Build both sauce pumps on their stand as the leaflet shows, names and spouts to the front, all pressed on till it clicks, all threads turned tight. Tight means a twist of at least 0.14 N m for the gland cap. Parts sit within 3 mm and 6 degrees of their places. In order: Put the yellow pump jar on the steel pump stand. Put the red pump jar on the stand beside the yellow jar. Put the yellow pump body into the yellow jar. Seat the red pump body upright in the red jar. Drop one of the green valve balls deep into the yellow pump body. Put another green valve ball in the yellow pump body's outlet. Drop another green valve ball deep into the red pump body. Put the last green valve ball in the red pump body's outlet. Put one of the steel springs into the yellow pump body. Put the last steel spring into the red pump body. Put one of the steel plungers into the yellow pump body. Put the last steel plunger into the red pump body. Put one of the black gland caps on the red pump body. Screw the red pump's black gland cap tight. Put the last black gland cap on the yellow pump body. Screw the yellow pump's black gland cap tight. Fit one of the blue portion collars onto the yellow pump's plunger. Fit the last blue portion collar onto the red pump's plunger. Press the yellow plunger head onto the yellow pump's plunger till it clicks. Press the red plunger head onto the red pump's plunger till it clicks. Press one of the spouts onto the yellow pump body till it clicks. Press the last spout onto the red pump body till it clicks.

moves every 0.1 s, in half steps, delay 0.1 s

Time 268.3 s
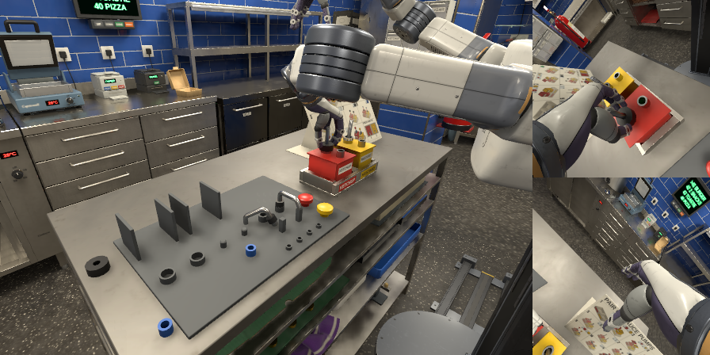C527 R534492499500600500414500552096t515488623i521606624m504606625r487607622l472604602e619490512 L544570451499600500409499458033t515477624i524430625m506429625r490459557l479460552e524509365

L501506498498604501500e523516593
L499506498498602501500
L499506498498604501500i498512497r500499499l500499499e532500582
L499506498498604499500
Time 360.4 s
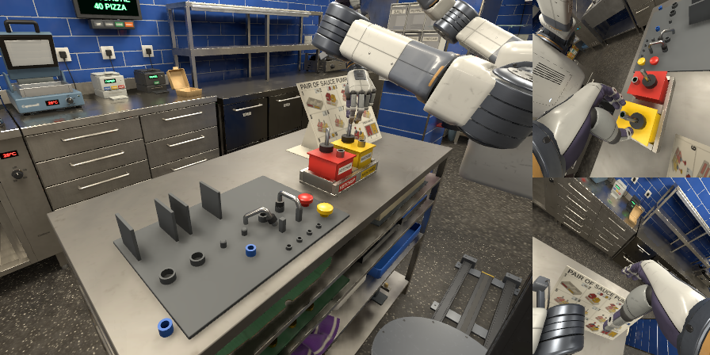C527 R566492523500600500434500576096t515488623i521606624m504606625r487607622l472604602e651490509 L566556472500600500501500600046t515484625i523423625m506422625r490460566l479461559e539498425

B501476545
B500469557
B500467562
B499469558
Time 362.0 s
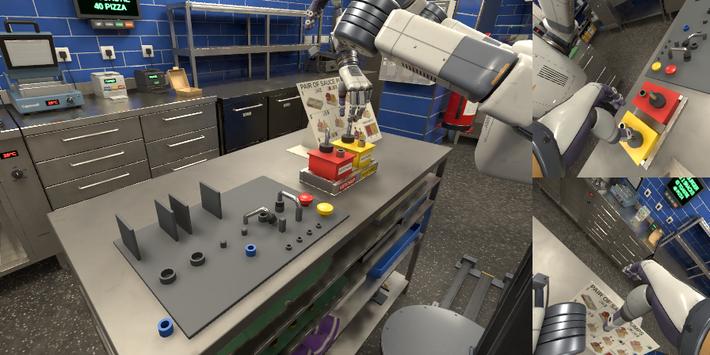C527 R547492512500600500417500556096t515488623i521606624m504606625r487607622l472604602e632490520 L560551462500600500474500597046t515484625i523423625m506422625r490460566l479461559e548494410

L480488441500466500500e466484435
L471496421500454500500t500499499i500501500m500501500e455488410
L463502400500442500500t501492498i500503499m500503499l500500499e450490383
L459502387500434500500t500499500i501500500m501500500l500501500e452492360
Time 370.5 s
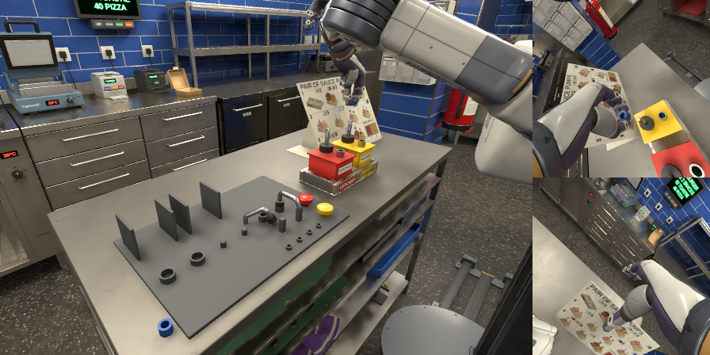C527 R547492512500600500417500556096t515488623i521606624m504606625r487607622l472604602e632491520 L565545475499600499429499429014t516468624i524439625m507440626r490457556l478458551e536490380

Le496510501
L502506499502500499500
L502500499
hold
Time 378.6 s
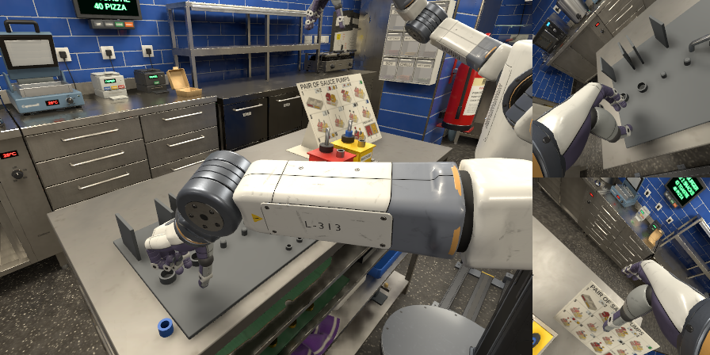C527 R547492512500600500417500556096t515488623i521606624m504606625r487607622l472604602e632490521 L467586336500600501579500439036t515479625i524428625m506428625r490459566l479461559e561525293

L456520445498480501500
L472512466499486502500
hold
hold
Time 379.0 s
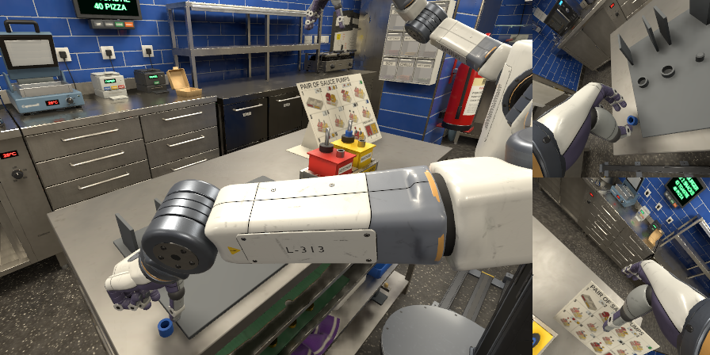C527 R547492512500600500417500556096t515488623i521606624m504606625r487607622l472604602e632490521 L459590326500600500586500450036t515479625i524428625m506428625r490459566l479461559e557524297

L501500502
hold
hold
L500500500
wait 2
L500520500
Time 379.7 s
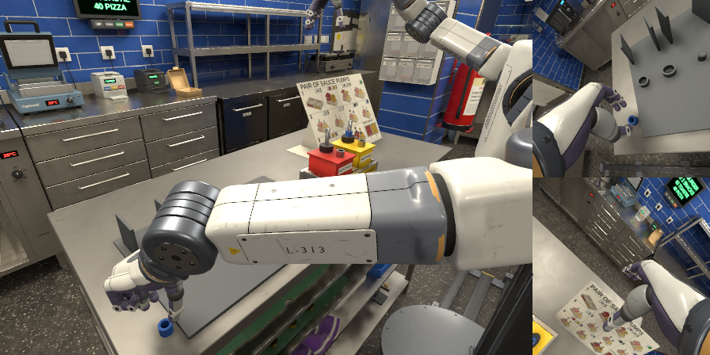C527 R547492512500600500417500556096t515488623i521606624m504606625r487607622l472604602e632490521 L459590326500600500586500450036t515479625i524428625m506428625r490459566l479461559e557524297

L500542500
L500552500
L500546500
L500528500502500499500
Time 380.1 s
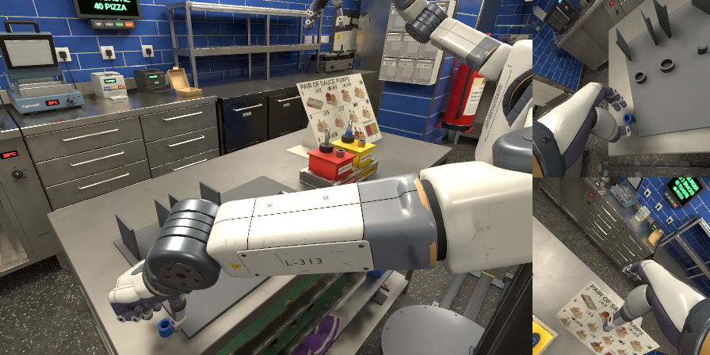C527 R547492512500600500417500556096t515488623i521606624m504606625r487607622l472604602e632490521 L459596326500600500586500450036t515479625i524428625m506428625r490459566l479461559e556524298

hold
L500500500
Lt500493500i500505500m500505500
hold
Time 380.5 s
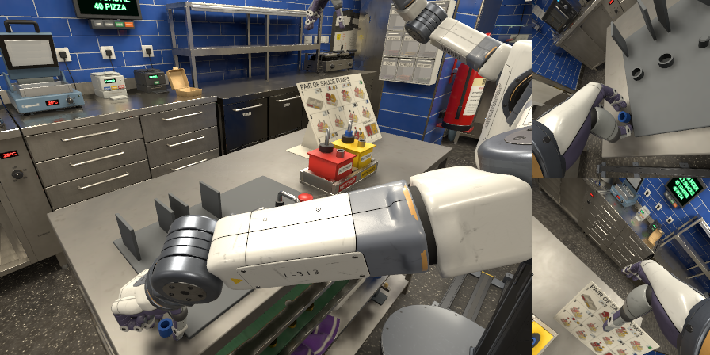C527 R547492512500600500417500556096t515488623i521606624m504606625r487607622l472604602e632490521 L459600326500600500586500450036t515479625i524428625m506428625r490459566l479461559e555524299

Lt500493500i500505500m500505500
Lt500494500i500505500m500505500
Lt500495500i500505500m500505500
Lt500495500i500505500m500505500
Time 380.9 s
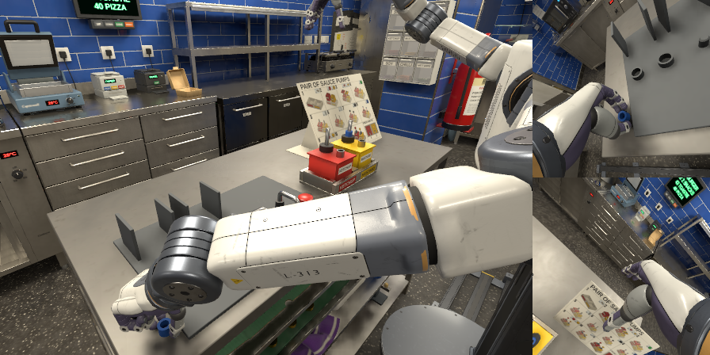C527 R547492512500600500417500556096t515488623i521606624m504606625r487607622l472604602e632490521 L459600326500600500586500450022t515471625i524434625m506434625r490459566l479461559e555525299

Lt500494500i500505500m500505500
Lt500498499i500501500m500501500
Lt500493498i499502499m500502499r500500499l500500499
Lt501489496i499504498m500504497r500500497l500500497
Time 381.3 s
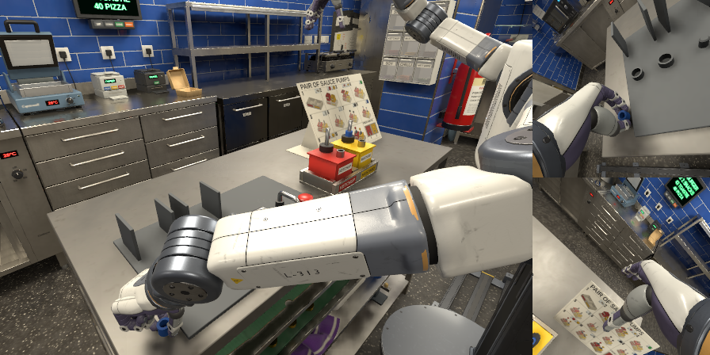C527 R547492512500600500417500556096t515488623i521606624m504606625r487607622l472604602e632490521 L459600326500600500586500450016t515468626i524438626m506437626r490459566l479461559e555524299

Lt501488496i499505498m500505497l501500497
Li499506499m500506498r500500497
Lr500500497l501499498
Li499506498l501500498
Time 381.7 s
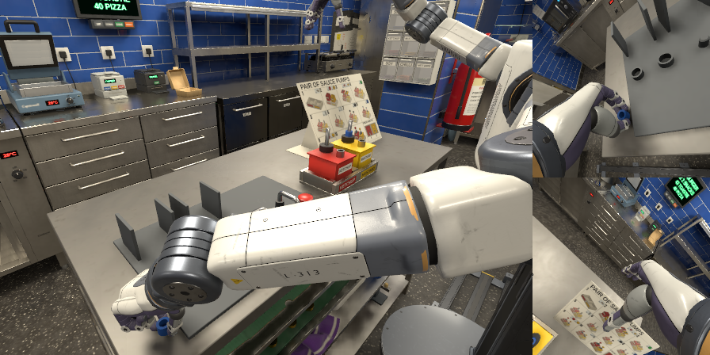C527 R547492512500600500417500556096t515488623i521606624m504606625r487607622l472604602e632490521 L459600326500600500586500450014t515467624i524437625m506437625r490460563l479461557e555525299

Lr500500497l500500498
Ll500500498
L500488500r500499497l500500498
L501464502
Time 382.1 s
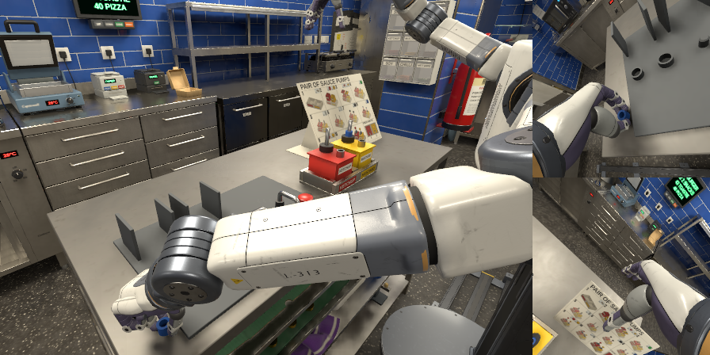C527 R547492512500600500417500556096t515488623i521606624m504606625r487607622l472604602e632490521 L459600326500600500586500450014t515467624i524438625m506438625r490460560l479460554e555525299

L507436511500504500500r500499498l500499498
L517414524500508500500
L532414549500514500500
L549430576500522500500r499499499l500499499
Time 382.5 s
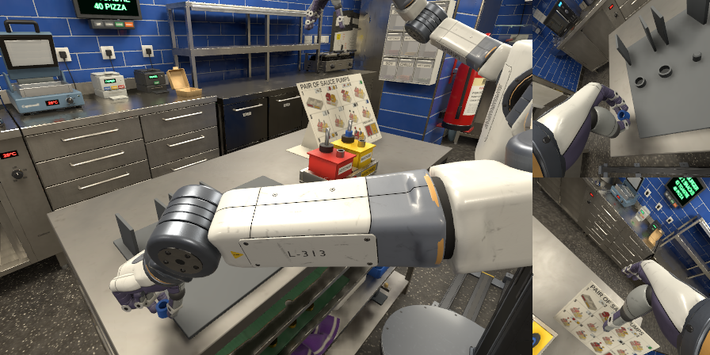C527 R547492512500600500417500556096t515488623i521606624m504606625r487607622l472604602e632490521 L461589328500600501585500447014t515467624i524438625m506438625r490459557l479460552e558524296

L561450598500530500500
L568464608499532498500
L571472611499532498500
L572474615499534498500
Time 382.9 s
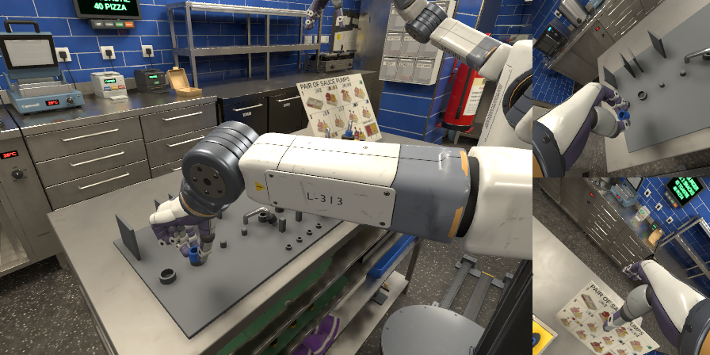C527 R547492512500600500417500556096t515488623i521606624m504606625r487607622l472604602e632490521 L472577345500600500575500433014t515467624i524438625m506438625r490458556l478459551e562525293

L571474611500534500500
L571474611502532499500
L571472611502532499500
L572474613501534498500
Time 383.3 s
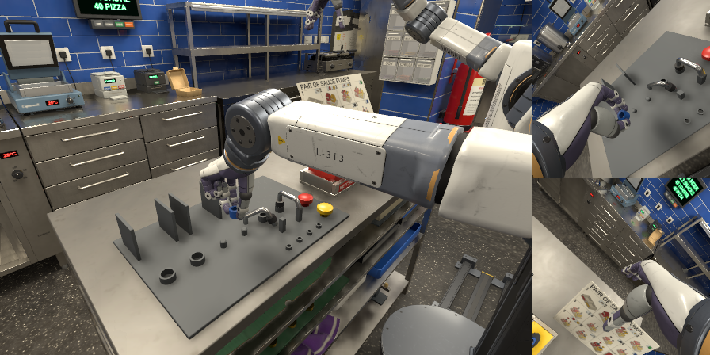C527 R547492512500600500417500556096t515488623i521606624m504606625r487607622l472604602e632490520 L486572368500600500557500418014t515467624i524438625m506438625r490458556l478459551e560524294

L572472613499534498500
Re500502500 L571474611500532500500e460472537
L572472613500532500500
L571470611502532499500
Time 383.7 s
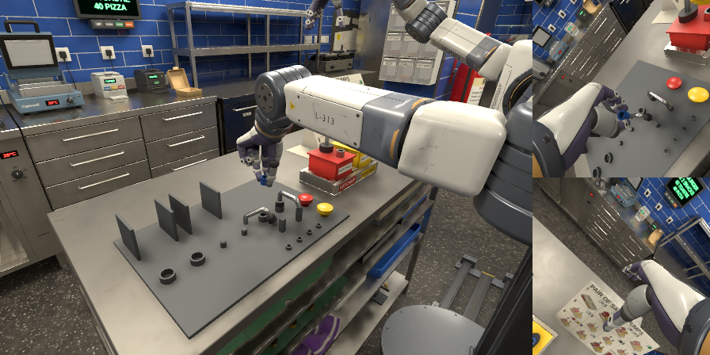C527 R547492512500600500417500556096t515488623i521606624m504606625r487607622l472604602e632490520 L501567391500600499537499407014t515467624i524438625m506438625r490458556l478459551e553521300

L571474611501532498500
L571474611502534499500
L571474611500534500500e450462577
L572472613500534500500e451458590
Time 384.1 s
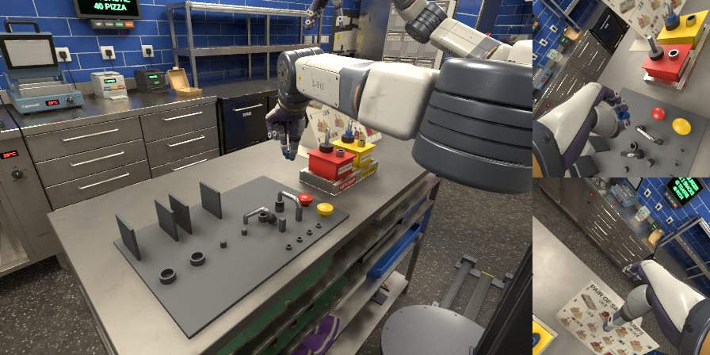C527 R547492512500600500417500556096t515488623i521606624m504606625r487607622l472604602e632490520 L517560416500600500512500401014t515467624i524438625m506438625r490458556l478459551e541512316

L569472612500532500500e457458594
L569474610502532499500e462466599
L567474604502530499500
L563476597502528499500
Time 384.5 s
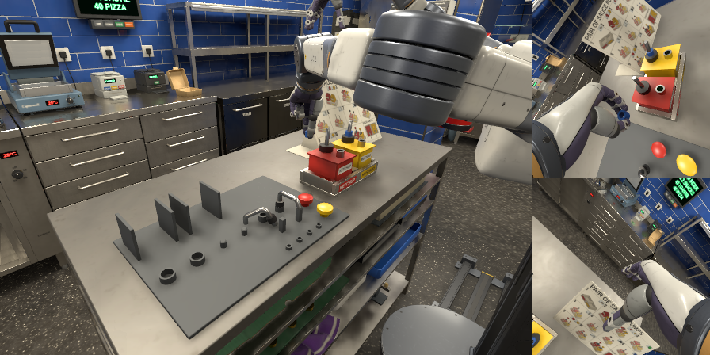C527 R547492512500600500417500556096t515488623i521606624m504606625r487607622l472604602e632491520 L530555436500600499492499400014t515467624i524438625m506438625r490458556l478459551e535506331

L550480580500522500500
L536486559500516500500
L521492534500510500500e495490536
L510496514e500492515
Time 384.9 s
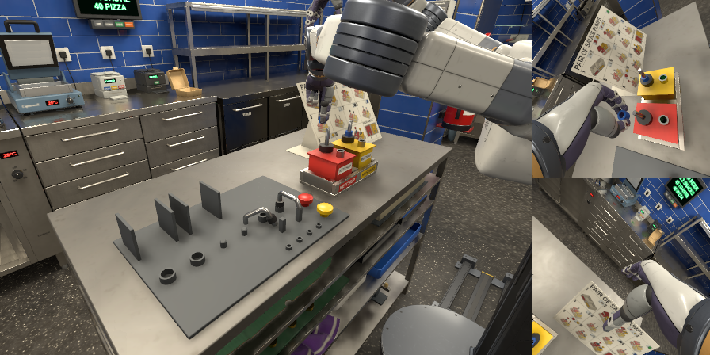C527 R547492512500600500417500556096t515488623i521606624m504606625r487607622l472604602e632491520 L540551453500600499476499403014t515467624i524438625m506438625r490458556l478459551e531502348

hold
L499500498502500499500
hold
hold
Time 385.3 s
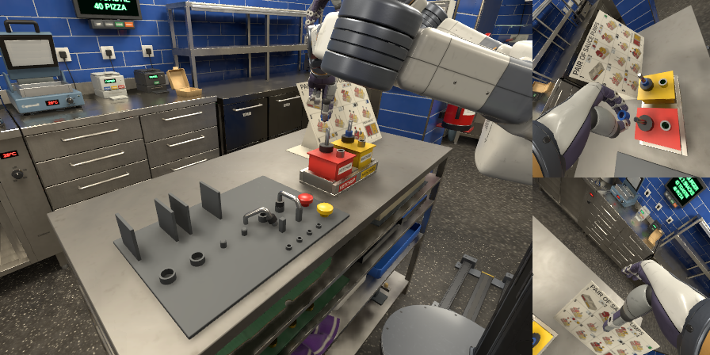C527 R547492512500600500417500556096t515488623i521606624m504606625r487607622l472604602e632491520 L542551454500600500474500404014t515467624i524438625m506438625r490458556l478459551e531501350

Lt500490497i499505499m500506497r500499499
hold
L500500500
hold
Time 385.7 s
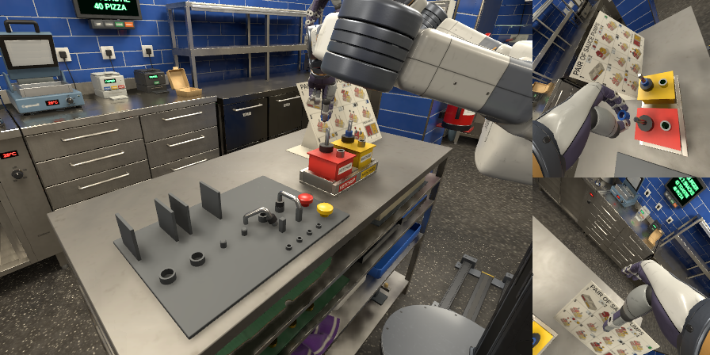C527 R547492512500600500417500556096t515488623i521606624m504606625r487607622l472604602e632491520 L542551454500600500474500404014t515467624i524438625m507438625r490457556l478459551e531502350

hold
L502502499
L503504495
L504506493
L506508490
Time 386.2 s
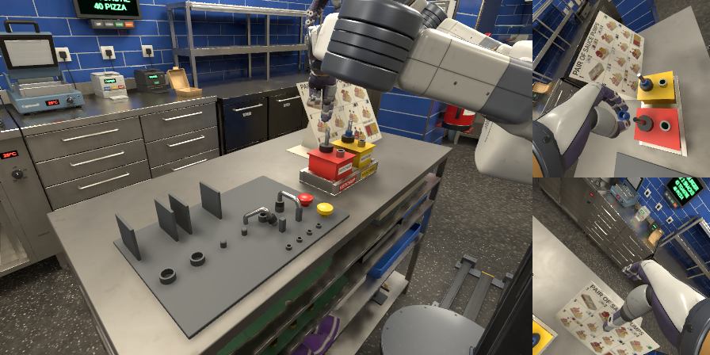C527 R547492512500600500417500556096t515488623i521606624m504606625r487607622l472604602e632491520 L542551454500600500474500404014t515467624i524438625m507438625r490457556l478459551e531502349

L506508492
L506508492502500499500
L506508492
L506508490
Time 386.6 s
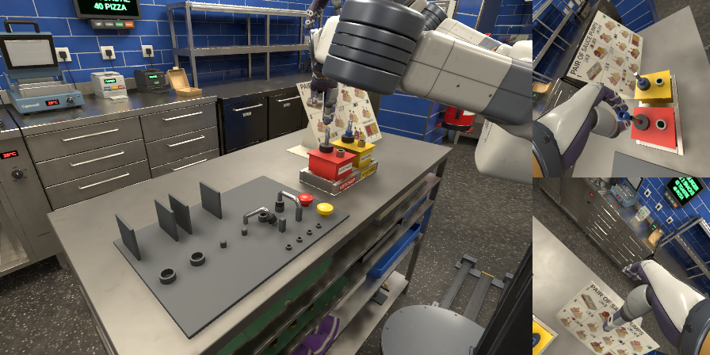C527 R547492512500600500417500556096t515488623i521606624m504606625r487607622l472604602e632491520 L543553452500600501474501404014t515467624i524438625m507438625r490457556l478459551e531502348

L504508493
L501508498
L502508499
L500508500
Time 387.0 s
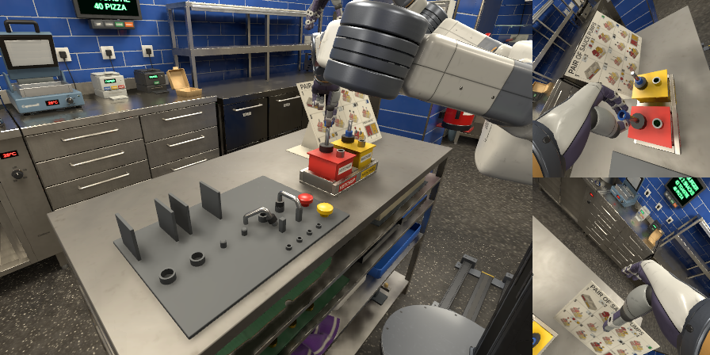C527 R547492512500600500417500556096t515488623i521606624m504606625r487607622l472604602e632491520 L544554451500600501474501404014t515467624i524438625m507438625r490457556l478459551e531503346

L500508500
L500506500
L500508500
L500510500
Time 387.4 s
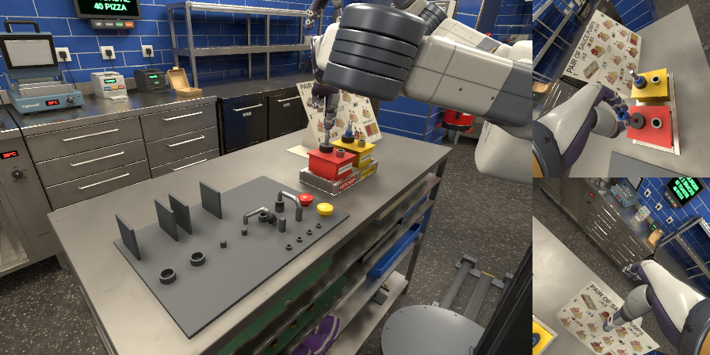C527 R547492512500600500417500556096t515488623i521606624m504606625r487607622l472604602e632491520 L544556451500600501474501404014t515467624i524438625m507438625r490457556l478459551e531504346

L500510500
L500506500
hold
hold
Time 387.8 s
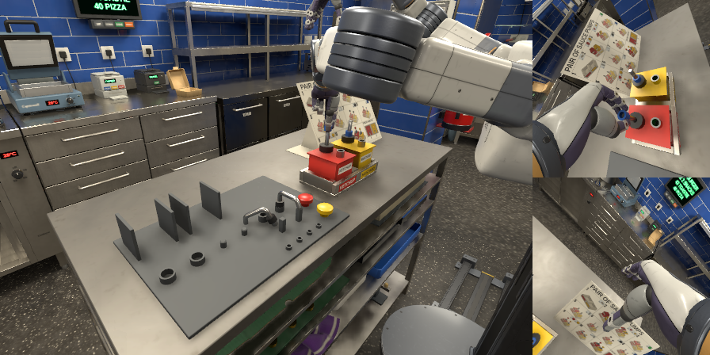C527 R547492512500600500417500556096t515488623i521606624m504606625r487607622l472604602e632491520 L544557451500600501474501404014t515467624i524438625m507438625r490457556l478459551e530505346

hold
L500520500
L500540500e497510503
L500552500e496512501
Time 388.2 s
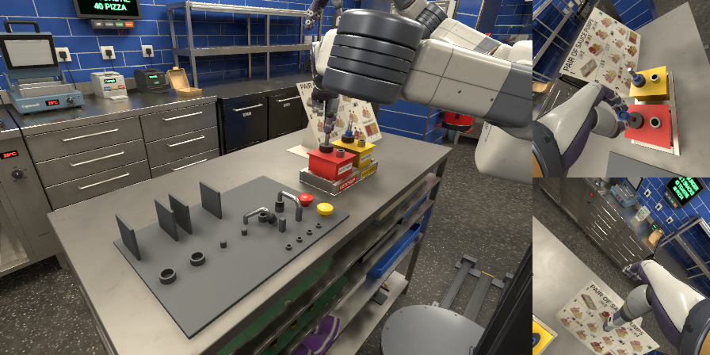C527 R547492512500600500417500556096t515488623i521606624m504606625r487607622l472604602e632491520 L544560451500600501474501404014t515467624i524438625m507438625r490457556l478459551e530505347

L500548500
L502530499
Lt500492499i500504499m499504499
Lt500497500i500501500m500501500
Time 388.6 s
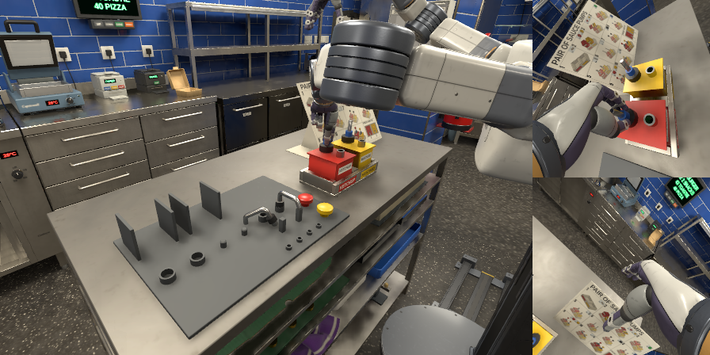C527 R547492512500600500417500556096t515488623i521606624m504606625r487607622l472604602e632491520 L544568451500600501474501404014t515467624i524438625m507438625r490457556l478459551e530508347

Lt500501500i500499500m500499500
Lt500503499i500497500m501497500
Lt500505499i500495499m500495499
Lt500509500i500492500m500492500r500502504l500501504
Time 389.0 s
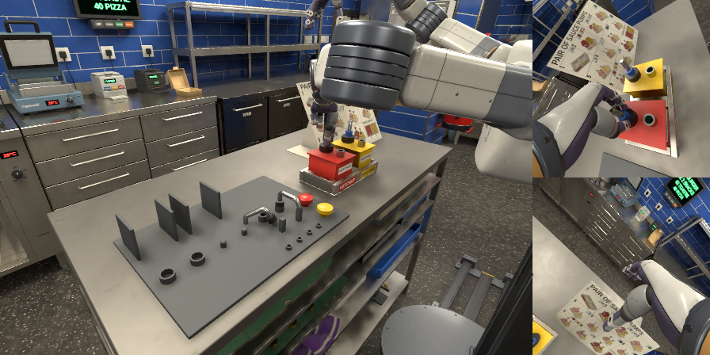C527 R547492512500600500417500556096t515488623i521606624m504606625r487607622l472604602e632491520 L544568451500600501474501404019t515470624i524436626m507435625r490457556l478459551e530508347

Lt500507500i500494500m500495500r500501504l500501503
Lt500504500i500497500r500502507l501502506
Ll500501503
Lr500500504
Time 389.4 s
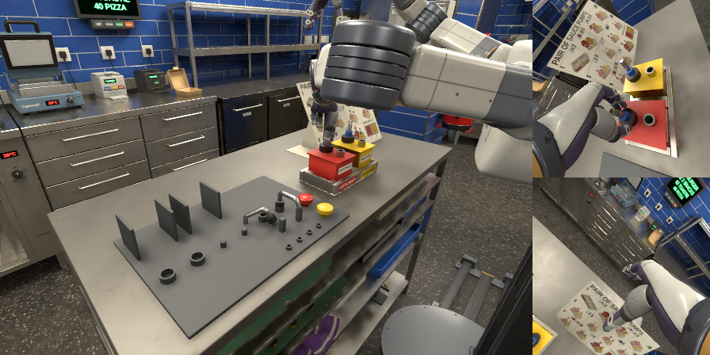C527 R547492512500600500417500556096t515488623i521606624m504606625r487607622l472604602e632491520 L544567451500600501474501404032t515477624i524429625m507429625r490459562l478460556e530508347

Lr500500502l500500502
Lr500500502
hold
Lr500500502l501500502
L500488500
L500468500
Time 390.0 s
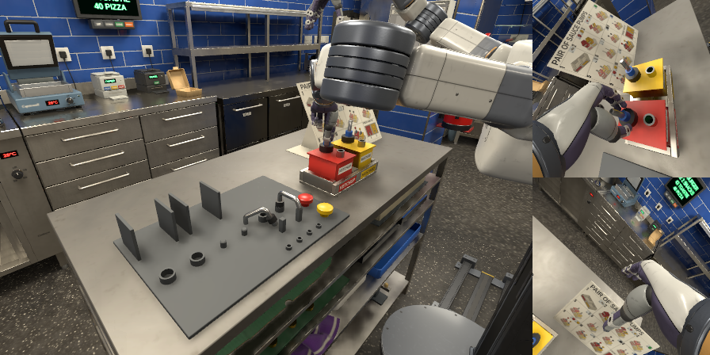C527 R547492512500600500417500556096t515488623i521606624m504606625r487607622l472604602e632491520 L544567451500600501474501404033t515477624i524430625m507430625r490459566l479461559e530508347

L498442492t500510500i500490500m500490500
L495420481498500501500
L494424460e514476461
L488448433e520490437
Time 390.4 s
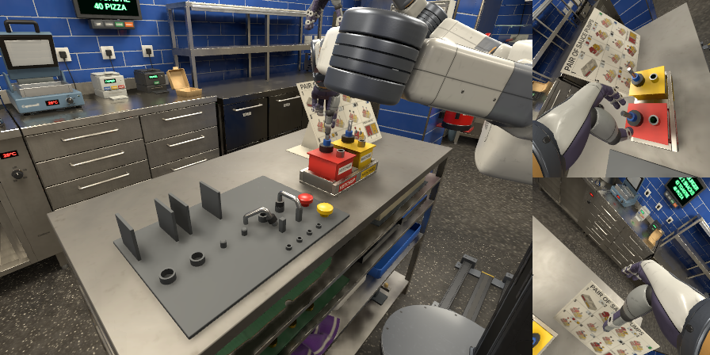C527 R547492512500600500417500556096t515488623i521606624m504606625r487607622l472604602e632490520 L543553447500600501474500404051t515486624i524420625m507420625r490459566l479461560e532503343

L485486407e526512412
L481518389
L479538381
L481550383
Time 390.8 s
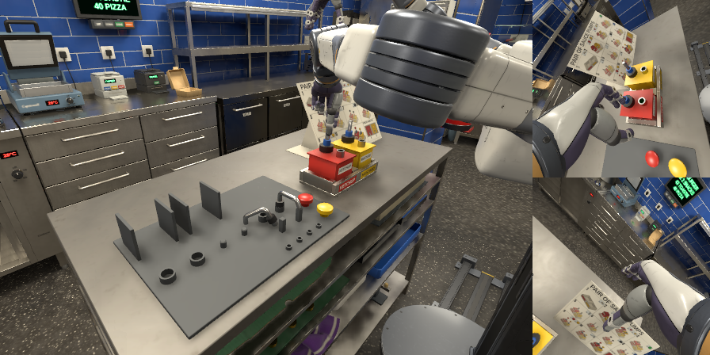C527 R547492512500600500417500556096t515488623i521606624m504606625r487607622l472604602e632491520 L540553429500600501474501404052t515487624i524420625m507420625r490459566l479461560e536506328

L483564391
L485582405
L487596427
L491602451
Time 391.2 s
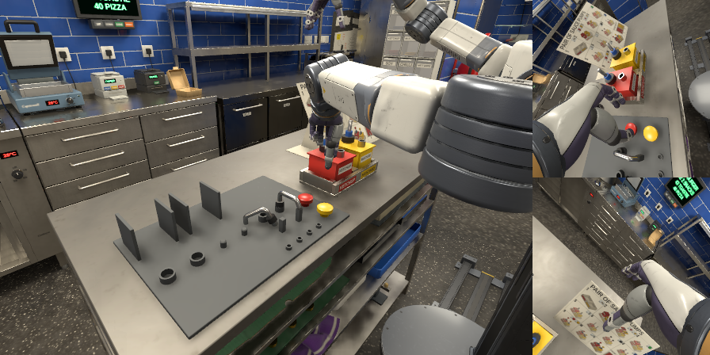C527 R547492512500600500417500556096t515488623i521606624m504606625r487607622l472604602e632491520 L537570407500600501474501404052t515487624i524420625m507420625r490459566l479461560e548520306

L495594472
L499574488e504506499
L499544496
L500518500
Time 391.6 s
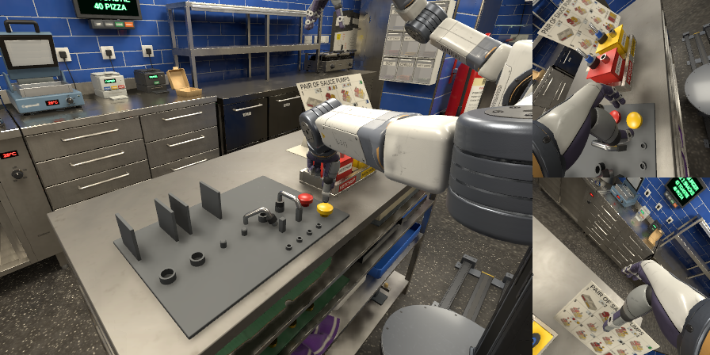C527 R547492512500600500417500556096t515488623i521606624m504606625r487607622l472604602e632490521 L536585403500600500473500404052t515487624i524420625m507420625r490459566l479461560e550522304

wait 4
L500500500
hold
hold
L500520500
